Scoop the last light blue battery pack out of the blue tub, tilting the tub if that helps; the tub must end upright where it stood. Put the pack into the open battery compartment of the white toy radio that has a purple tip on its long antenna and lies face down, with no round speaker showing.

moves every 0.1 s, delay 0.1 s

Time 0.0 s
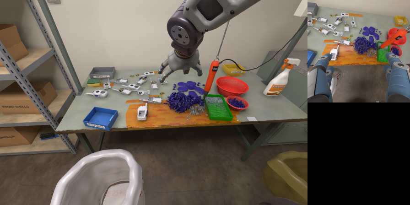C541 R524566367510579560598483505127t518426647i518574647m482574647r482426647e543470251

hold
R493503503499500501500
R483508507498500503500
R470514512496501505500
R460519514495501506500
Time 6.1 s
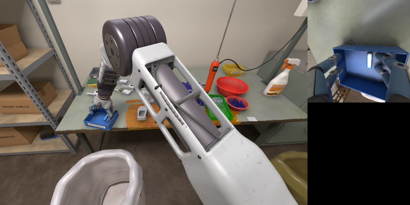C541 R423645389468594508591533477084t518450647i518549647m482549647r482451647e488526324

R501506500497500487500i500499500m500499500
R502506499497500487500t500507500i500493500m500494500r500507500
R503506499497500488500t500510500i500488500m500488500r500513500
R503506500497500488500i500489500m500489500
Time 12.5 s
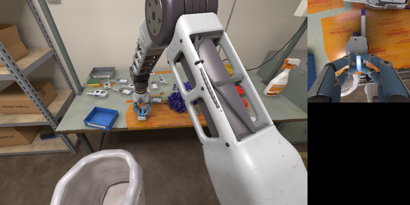C541 R483641389500600500600500495010t518487646i518513646m482513646r482488647e510512326

hold
Rt500499500i500501500m500501500
Ri500501500m500501500r500500499
Rt500497500i500503500m500503500r500497500
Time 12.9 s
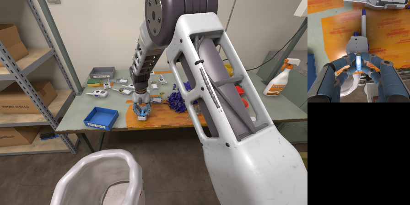C541 R483641388500600500600500495013t518485647i518514646m482515646r482486647e510511326

Rt500496500i500505500m500505500r500496500
Ri500505500r500497500
Rt500497500m500505501
R500500500t500497500i500504501
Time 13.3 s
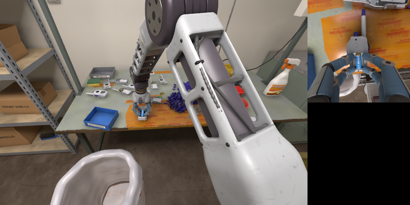C541 R483641388500600500600500495017t518483646i518516646m482517646r482483647e510511326

R500498500i500504501r500500501
R500495499t500495501i500506501m500506501r500497500
R500485498t500494500i500507500m500507500r500493500
R499476497501500501500t500492500i500508500m500508500r500490500
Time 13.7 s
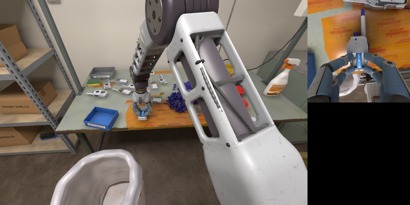C541 R483640388500600500600500495025t518480646i518520646m482520647r482482647e510511326

R499473494507500504500t500492500i500507500m500508500r500490500
R499476489513499506500i500505500m500505500
R499477486516499508500
R498479485516500508500
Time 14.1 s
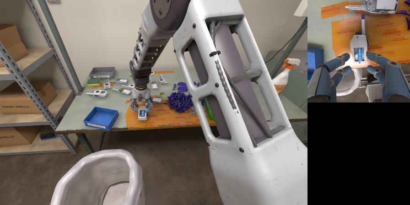C541 R483630386496599509600505495042t518471646i518529647m482529647r482471647e513501318

R499483488513500506500
R499488491509500504500
R499495496505500502500
R499497498502500501500
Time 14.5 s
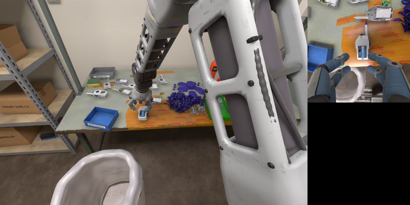C541 R482623382487595528599514498044t518470646i518530646m482530647r482470647e517492308

hold
hold
hold
hold
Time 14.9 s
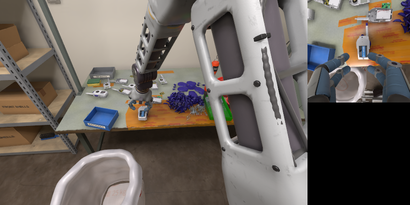C541 R481622381486595529599515498044t518470646i518530646m482530647r482470647e517491307

hold
hold
hold
hold
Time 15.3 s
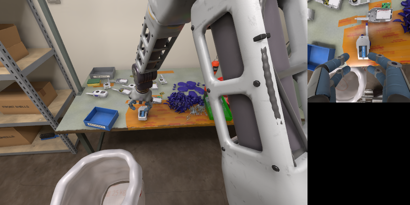C541 R481622381486595529599515498044t518470646i518530646m482530647r482470647e517491307

hold
hold
hold
hold
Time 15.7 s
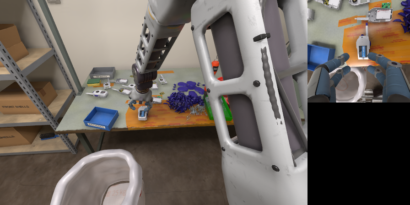C541 R481622381486595529599515498044t518470646i518530646m482530647r482470647e517491307

done
